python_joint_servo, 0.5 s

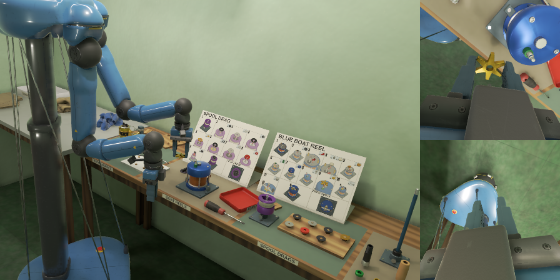R joints 34 -9 121 0 -112 -14, 316 -377 131, 0 0 -100, -35 -94 0, 24. L joints -40 26 86 0 -112 113, 461 -106 183, 0 0 -100, 95 -30 0, 43. Torso joints 749. Base. Camera 210 -1619 862, 23 90 -36, 97 -21 8
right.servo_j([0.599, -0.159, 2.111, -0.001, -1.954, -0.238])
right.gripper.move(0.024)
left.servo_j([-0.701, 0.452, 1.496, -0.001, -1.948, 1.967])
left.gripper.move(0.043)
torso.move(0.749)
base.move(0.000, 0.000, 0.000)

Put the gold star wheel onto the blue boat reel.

left.gripper.move(0.038)
base.move(0.001, -0.001, 0.000)
